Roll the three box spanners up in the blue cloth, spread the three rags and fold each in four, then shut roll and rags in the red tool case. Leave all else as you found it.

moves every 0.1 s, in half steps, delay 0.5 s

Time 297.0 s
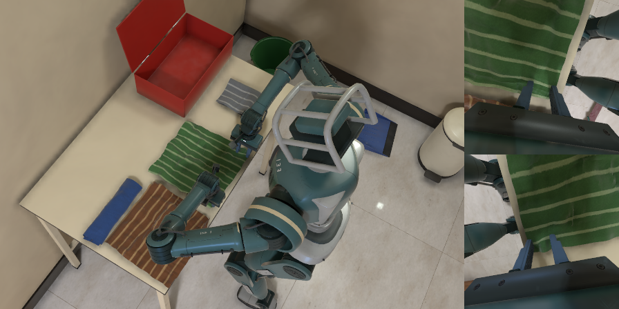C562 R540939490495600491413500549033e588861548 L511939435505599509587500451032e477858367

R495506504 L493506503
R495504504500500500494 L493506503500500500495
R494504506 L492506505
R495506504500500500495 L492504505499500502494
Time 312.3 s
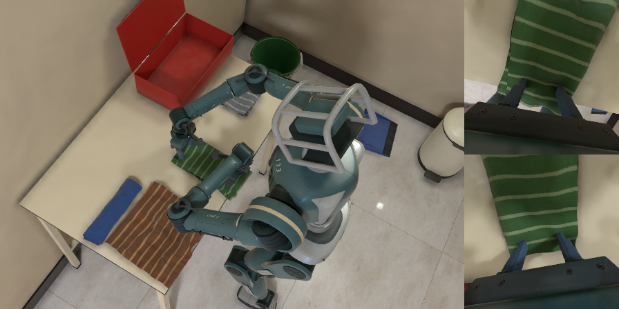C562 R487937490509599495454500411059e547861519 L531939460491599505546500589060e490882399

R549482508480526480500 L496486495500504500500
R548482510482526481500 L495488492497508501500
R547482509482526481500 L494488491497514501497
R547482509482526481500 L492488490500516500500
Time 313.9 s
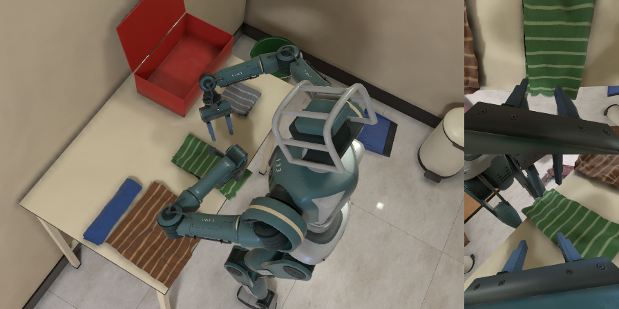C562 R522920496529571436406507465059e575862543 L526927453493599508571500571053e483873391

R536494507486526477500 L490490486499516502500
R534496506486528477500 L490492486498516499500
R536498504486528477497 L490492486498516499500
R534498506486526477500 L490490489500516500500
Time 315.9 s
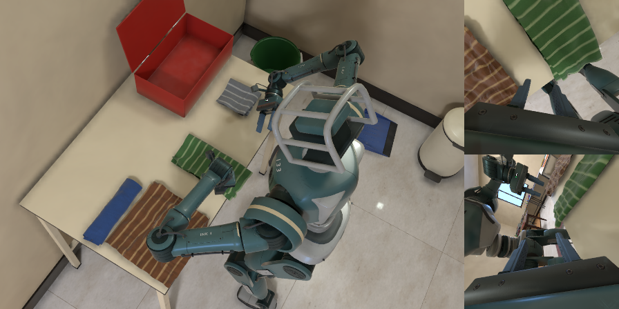C562 R560917503472519406449580531056e630858549 L516919438499599511599500515044e477860369

R528510509486528477500 L494500484500516500497
R527512510486528477500 L491500485498516499500
R523514513487526480500 L493500486498516499500
R522518514485528478500 L491500485500516500500
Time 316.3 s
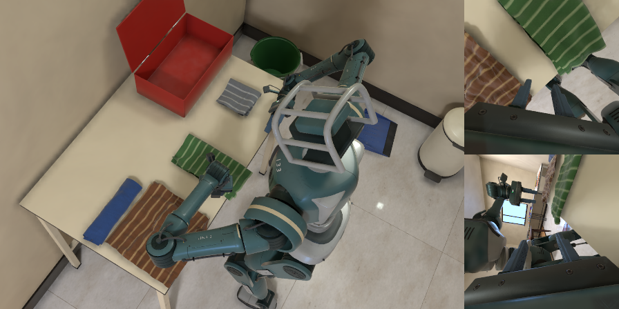C562 R566918505456516412470590531056e637854547 L514919434499599510600500502041e477858365

R520520513487526480500 L493500486500516500500
R512514508493516488500 L497500491500510500500
hold
hold
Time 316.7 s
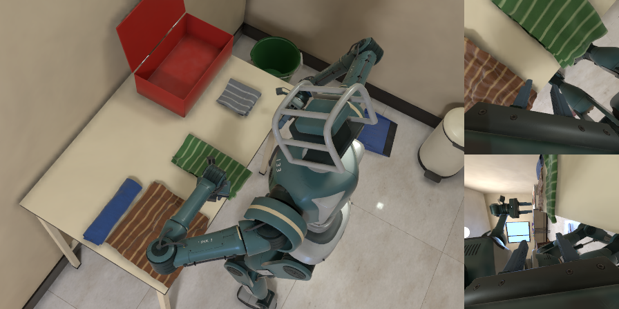C562 R573920507441516421492596526056e643849545 L513919431501599510599500489038e478857360

hold
R510510507494512491500 L497500493500506500500
R518520512488524482500 L494500487500514500497
R522524514484528480500 L494500484500518500500
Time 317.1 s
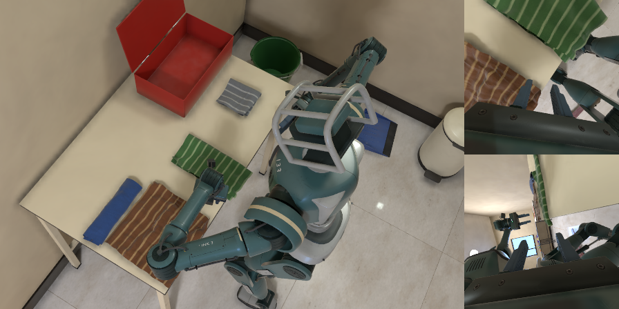C562 R576924509431518430506598518056e645847544 L512919428502599510598500480038e479856356

R521524516484528480500 L493500486500516500500
R518526516485528478500 L491500485500516500500
R515526517487528480500 L491500485500516500500
R513524516486530481500 L494500484500516500500
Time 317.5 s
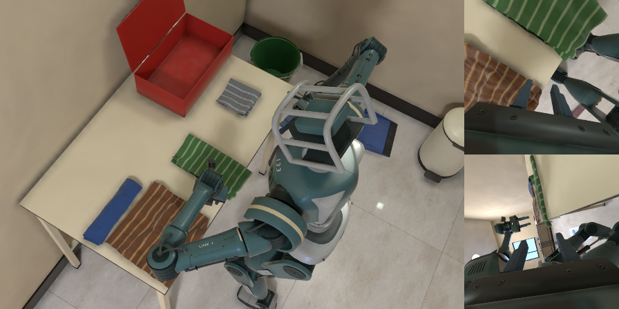C562 R577925511427519434512598515056e646847544 L511919427502599510597500477037e479856355

R512524515486530481500 L494500484499516502497
R510524514486530481500 L492500483499516502500
R507524514488528482500 L493500486500516500500
R505516508493516488500 L495500492500510500500
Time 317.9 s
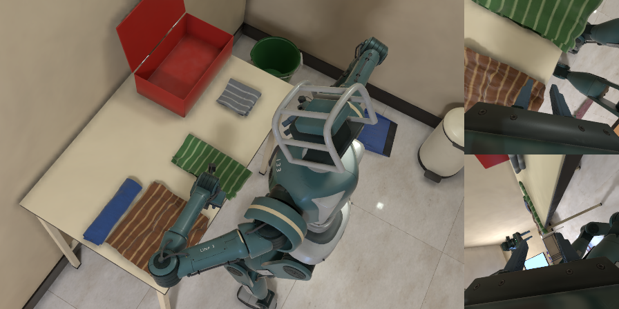C562 R582931514418524449528596499056e646846544 L509919424504599510593500464035e480854350

R501504503498504496500
hold
L500500500
R500500500
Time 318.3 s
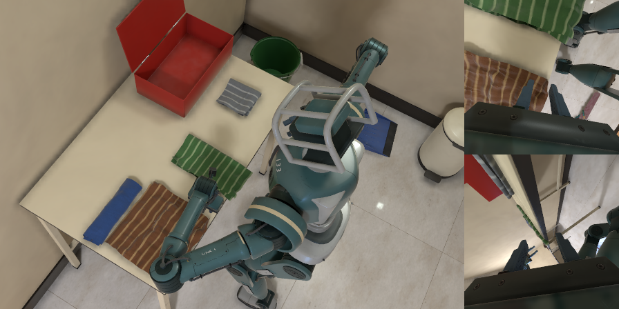C562 R584936518411531466539590481056e647847543 L508919420504599509588500453032e482853346

hold
B500501500
B500504500
B500509500
B500513500
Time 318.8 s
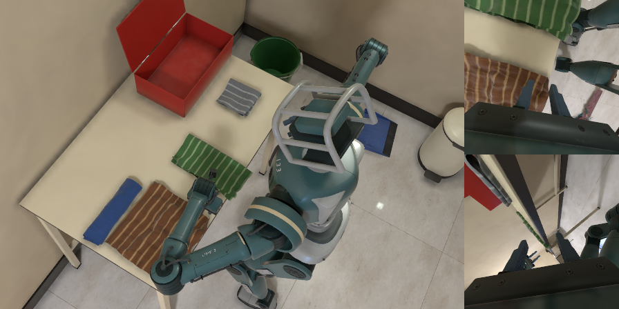C562 R585937518411533469541588477056e647847543 L507919420505599509587500451032e482853345

B500517500
B500522500
B500525500
B500528500
B500531500
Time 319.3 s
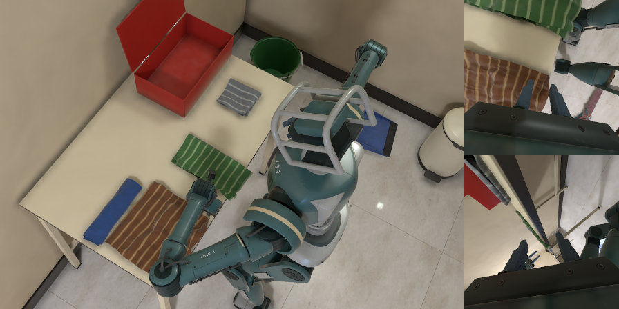C562 R583937516411533469541588477056e646847542 L506919418505600509587500451032e481853343

B500533500
B500534500
B500536500
B500537500
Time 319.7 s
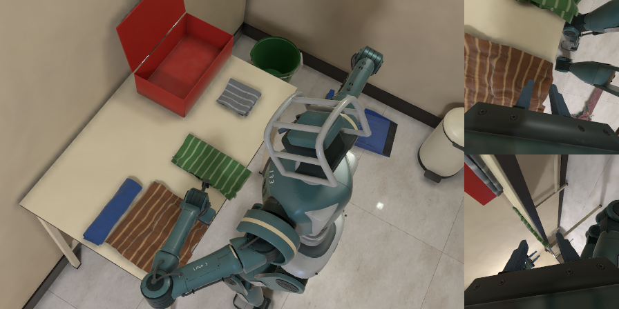C562 R578937507411533469541588477056e641847534 L501919409505599509587500451032e477853335

B500537500
B500536500
B500535500
B500534500
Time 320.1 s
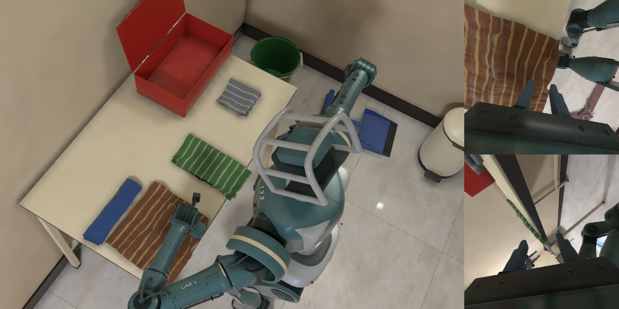C562 R571937494411533469541588477056e634847521 L494919396505599509587500451032e470853322

B500532500
B500530500
B500527500
B500523500
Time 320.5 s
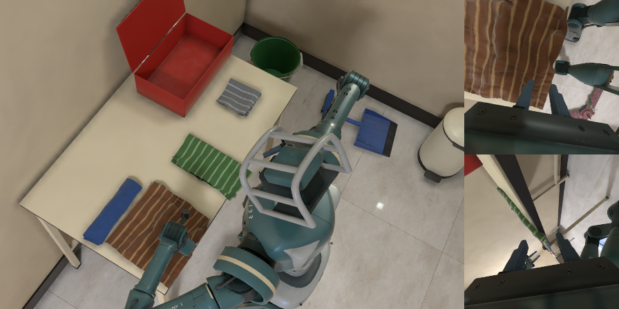C562 R563937480411533469541588477056e626847507 L486919382505599509587500451032e462853308

B500519500
B500516500
B500512500
B500507500
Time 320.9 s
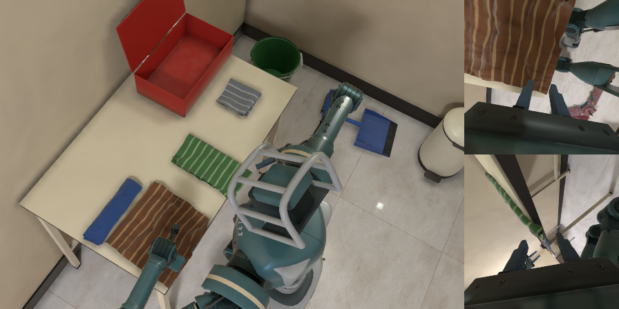C562 R556937468411533469541588477056e619847494 L479919369505599509587500451032e455853295

hold
hold
hold
hold
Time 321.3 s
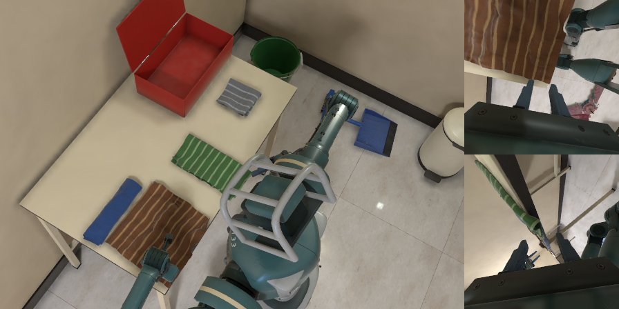C562 R552937461411533469541588477056e615847486 L475919362505599509587500451032e450853287

hold
R484502499
R469504496
R464502496
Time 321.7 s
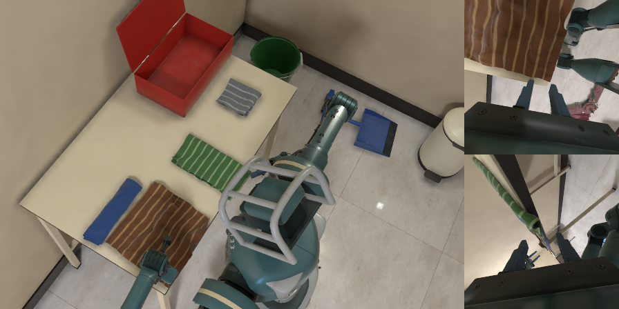C562 R552937460411533469541588477056e614847485 L475919361505599509587500451032e449853286

R468502498
R471502497
R473502497
R478500497
R481500497
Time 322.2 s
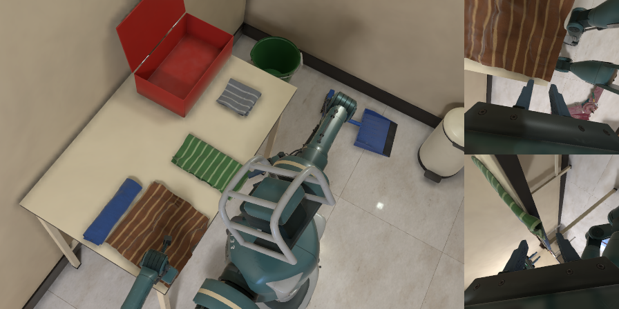C562 R548938460411533469541588477056e613848485 L475919361505599509587500451032e449853286

R481500497
R482500498
R491500499
hold
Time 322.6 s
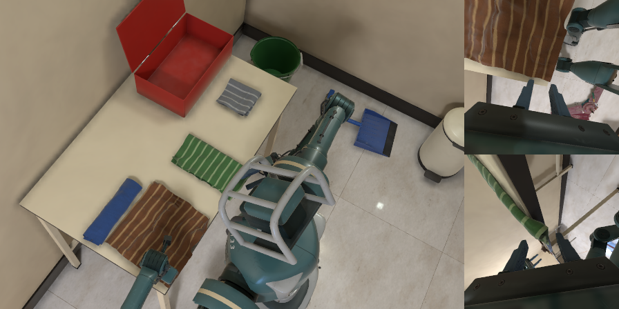C562 R542938459411533469541588477056e612850486 L475919361505599509587500451032e449853286

hold
hold
hold
hold
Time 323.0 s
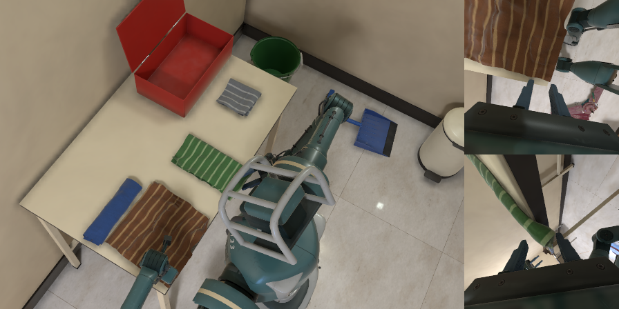C562 R537938458411533469541588477056e611851486 L475919361505599509587500451032e449853286

R501500503
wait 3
R500500500500500500460
R500500500500500500460
R500500500500500500460
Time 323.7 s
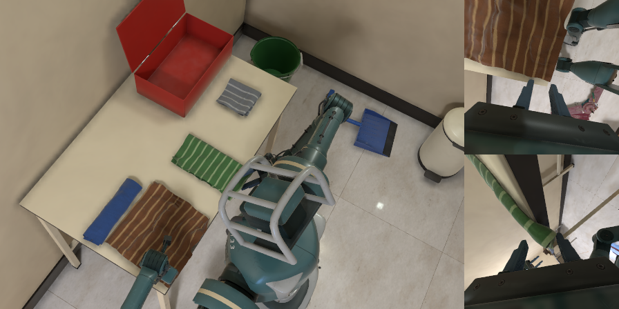C562 R537938459411533469541588477056e611851486 L475919361505599509587500451032e449853286

R500500500500500500460
R501500498500500500463
hold
R500500500
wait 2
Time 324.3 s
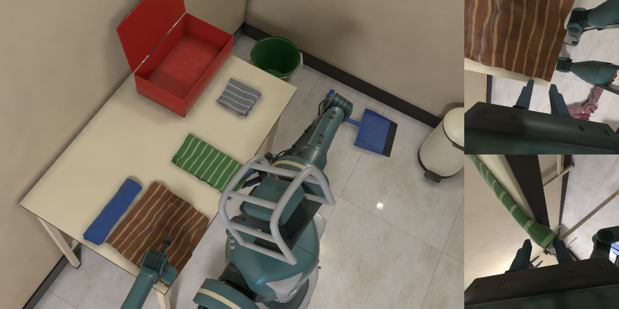C562 R537938459411533469541588477037e611851486 L475919361505599509587500451032e449853286

hold
hold
hold
hold
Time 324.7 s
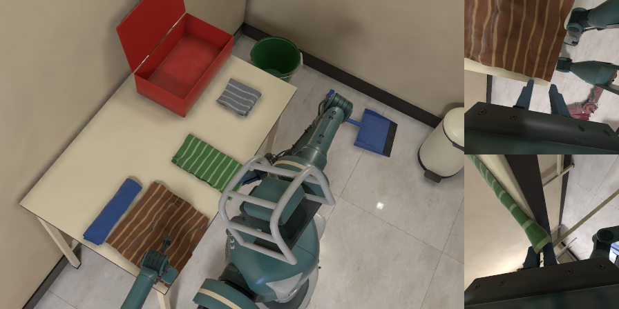C562 R537938459411533469541588477003e611851486 L475919361505599509587500451032e449853286

hold
R500500500
hold
Re495498504
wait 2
Re498498503
R500498500499498497500
R501484498497498491500
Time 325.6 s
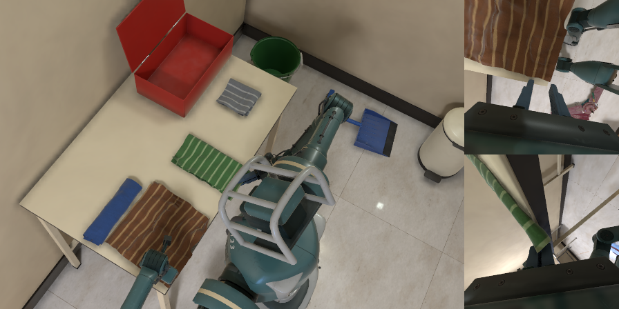C562 R537938459411533469541588477003e611851486 L475919361505599509587500451032e449853286

R505468496490500482500e542460480 Le502500501
R504458498488500478500e552456472
R501458498488500478500
R500462500488500478500
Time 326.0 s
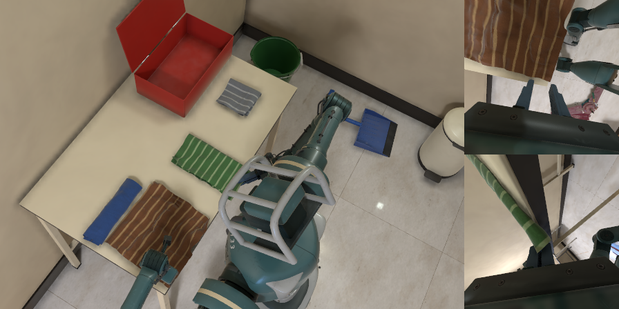C562 R537938459411533469541588477003e610851486 L475919361505599509587500451032e449853286

R496464502486500477500
R494466506486500477500
R491468506486500477500
R488470507486500477500
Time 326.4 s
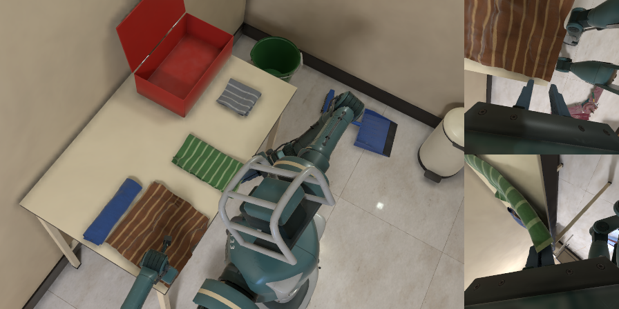C562 R538931458416543467552580471003e618843483 L475919361505599509587500451032e449853286

R485474509486500477500
R483476511486500477500
R482476512486500477500
R478480515486500477500
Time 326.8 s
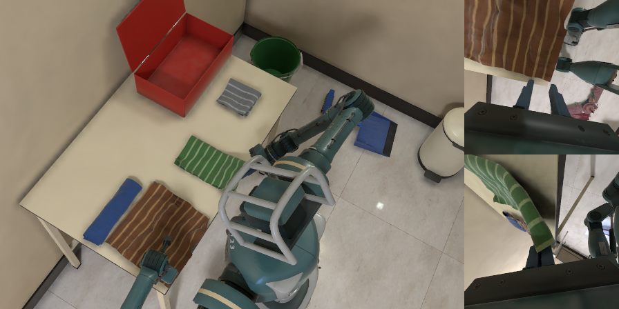C562 R537923459424553462565567464003e623835479 L475919361505599509587500451032e449853286

R475484517485500478500
R472486517485502478500
R471488519486502477500
R471492519486500477500
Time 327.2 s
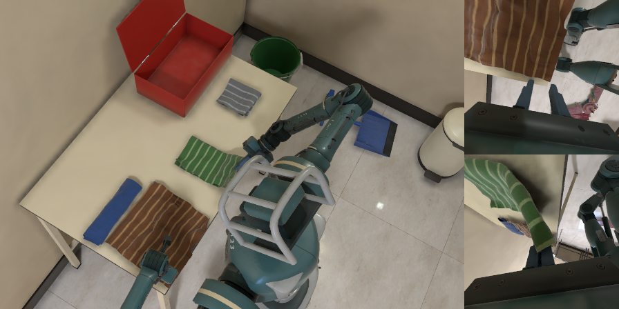C562 R534917461434562456575551458003e620829480 L475919361505599509587500451032e449853286

R468494520486500477500
R466498523488500478500
R465502525488500478500
R466504523489500476500
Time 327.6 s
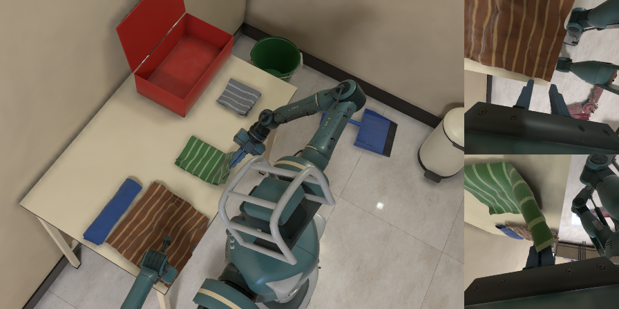C562 R528913464445567450582533454003e615828483 L475919361505599509587500451032e449853286

R464508522489500476500
R464512522488500478500
R464514522488500478500
R467516521490500479500
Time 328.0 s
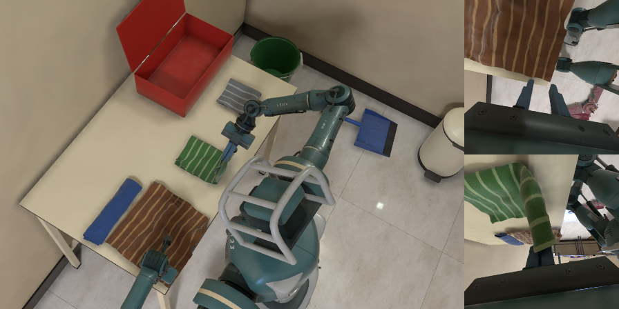C562 R521913469457570443587513452003e611840487 L475919361505599509587500451032e449853286

R468518520490500479500
R468522520490500479500
R468524520492500480500
R470526516490500482500
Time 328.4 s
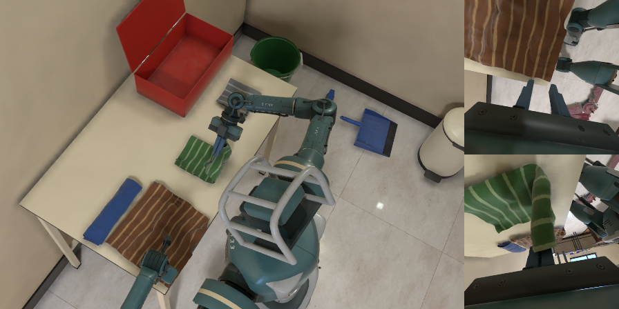C562 R513915474469570436587493451003e602862488 L475919361505599509587500451032e449853286

R470528516490500482500
R472530517492498483500
R475530517494498484500
R483518511495500490500
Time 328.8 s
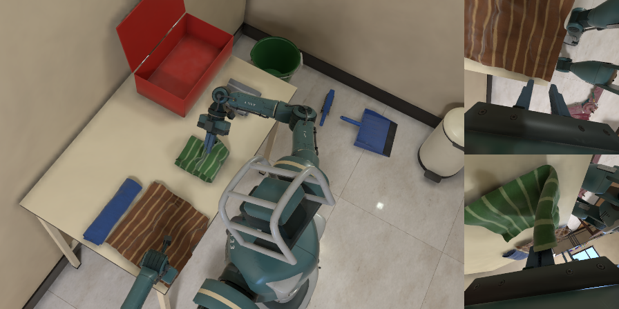C562 R506919479480569430584475452003e587874488 L475919361505599509587500451032e449853286

hold
R500500500
hold
hold
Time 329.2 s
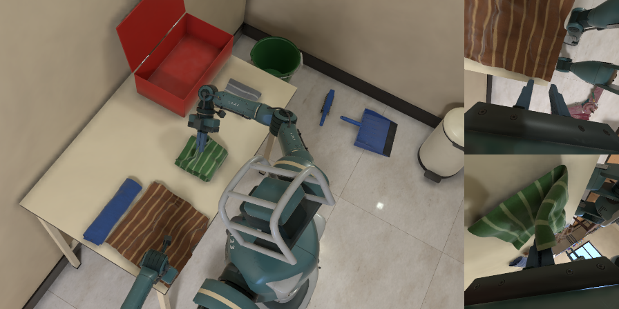C562 R500925483489565425580461455003e571878486 L475919361505599509587500451032e449853286

R491506506502500501500
R483512511504500505500
R479514510505500508500
R479514510505500508500
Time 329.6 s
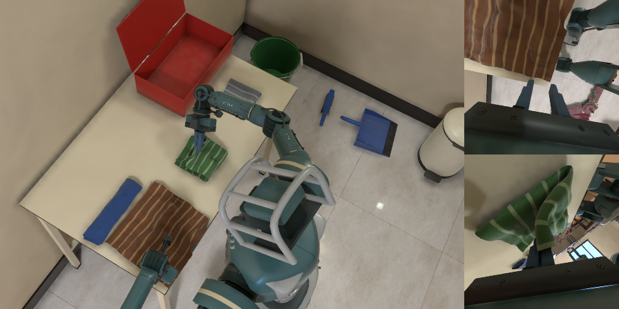C562 R499927484491564424579458455003e565879485 L475919361505599509587500451032e449853286

R481514511505500508500
R483514511505500508500
R485514509505500508500
R486514507505502508500
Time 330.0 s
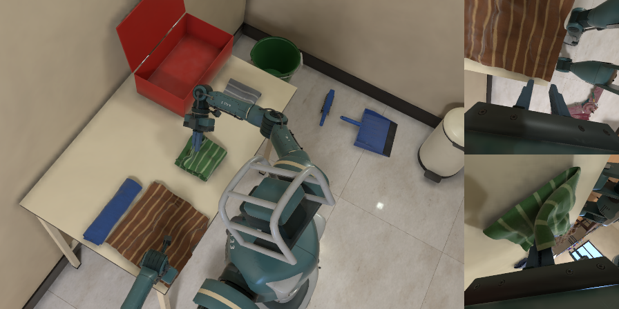C562 R496929485490565425580461455003e563879485 L475919361505599509587500451032e449853286

R486514507506502509500
R488512507505500508500
R493508503502500504500
hold
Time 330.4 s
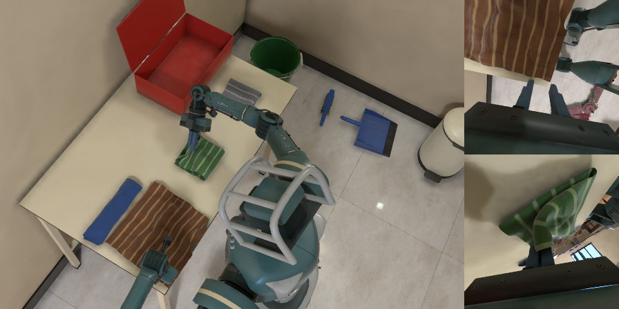C562 R492932487486567427582467454003e559879484 L475919361505599509587500451032e449853286

R499500502502500501500
hold
hold
hold
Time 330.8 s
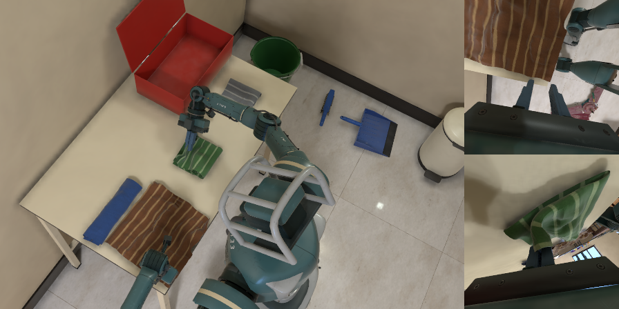C562 R490934489482568429584473452003e557880483 L475919361505599509587500451032e449853286

R499500502499500502512
R498500503501498503515
R496496507501498503500
R497490512502500504504
R497488515502500504500
R497488515502500504500
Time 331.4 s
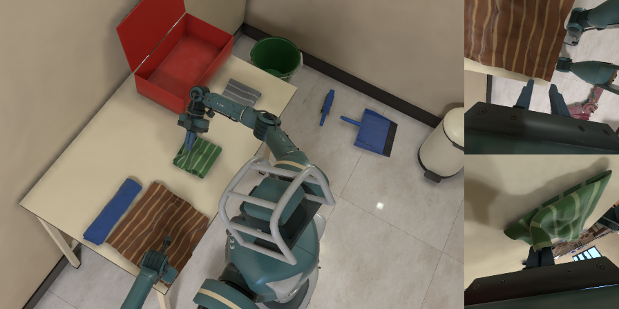C562 R489934489481569430584474452003e557880483 L475919361505599509587500451032e449853286

R496486517503500507500
R498480518505500510500
R500476514505500510500
R503472509508500510504
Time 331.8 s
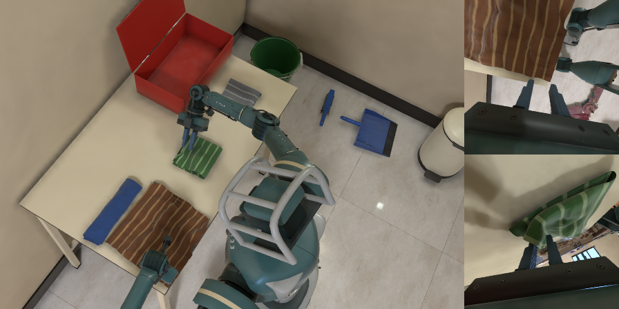C562 R489933491480569430585476453020e556879483 L475919361505599509587500451032e449853286

R511464502516500508500
R518460490523500505505
R522454481526500505500
R521456478526498505500
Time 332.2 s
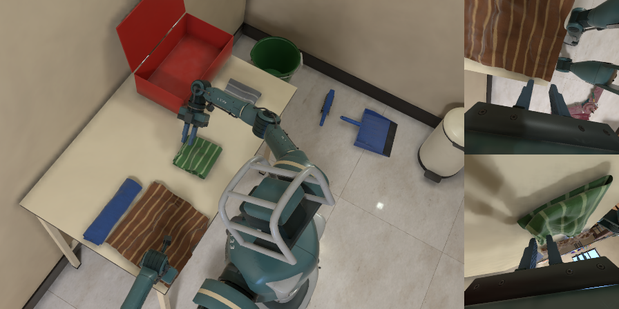C562 R488930494477569432586482452020e557878484 L475919361505599509587500451032e449853286

R513472484515498503500
hold
R500500500
hold
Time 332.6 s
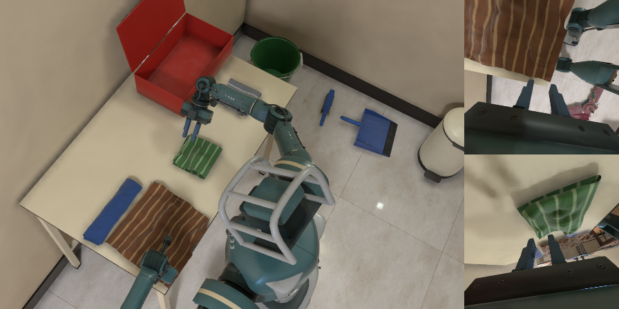C562 R490922495473576441587493451026e568875487 L475919361505599509587500451032e449853286

R499500497502498501500
R502500487506484502500
R504500476509472504500
R504498472511466505500
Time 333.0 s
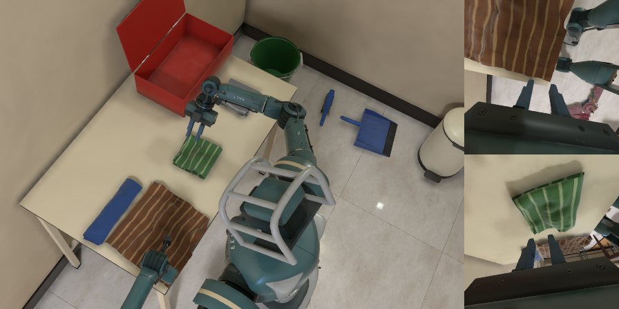C562 R493916492472582450587500451026e577872489 L475919361505599509587500451032e449853286

R504496472514464504500
R504496472514464504500
R504498472514464504500
R504498472512464503500
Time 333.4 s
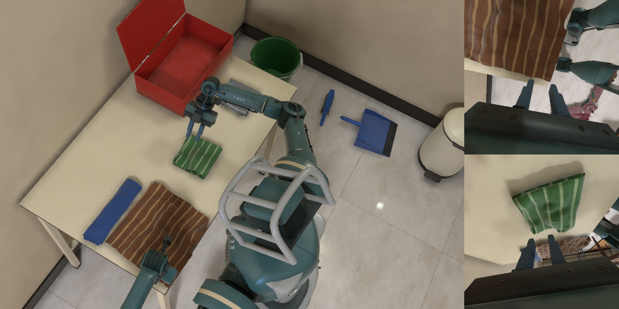C562 R493916491474583450589502455026e576872489 L475919361505599509587500451032e449853286

R503498473512466503500
R503498473514466504500
R503498473514464504503
R503498473512464503500
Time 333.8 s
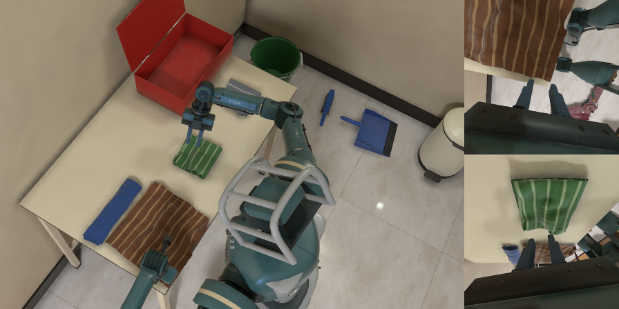C562 R494916484484587453598508481026e574872489 L475919361505599509587500451032e449853286

R503498473512466503500
R505498474512466503500
R502498475514464504500
R502498475514464504500
